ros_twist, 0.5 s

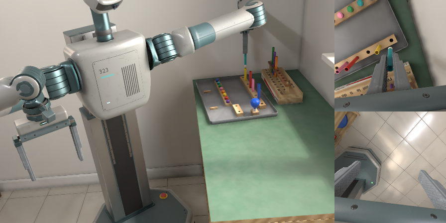R 412 -343 288, 0 0 -100, 0 -100 0, 128. L -89 856 193, 0 0 -100, -68 73 0, 12. Base. Camera 1252 -414 833, -78 42 -48, 52 84 -12

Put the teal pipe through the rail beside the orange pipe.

right_twist: {linear: {x: 0.000, y: 0.000, z: 0.000}, angular: {x: 0.00, y: 0.00, z: 0.00}}
right_gripper: {position: 0.128}
left_twist: {linear: {x: 0.092, y: 0.031, z: 0.099}, angular: {x: 0.00, y: 0.00, z: -0.69}}
left_gripper: {position: 0.000}
cmd_vel: {linear: {x: 0.000, y: 0.000}, angular: {z: 0.000}}
